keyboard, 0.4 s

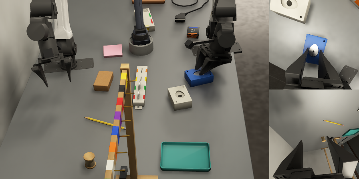R -305 914 1180, 18 84 -51, 98 -9 19, 75. L 183 1000 1322, -26 96 -11, -32 3 95, 36. Camera 1046, -3 63 77, 100 5 0

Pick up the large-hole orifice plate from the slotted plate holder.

R> d42 f9 s6 i3 e3 j2 L> a3 r25 s1 k3 e4
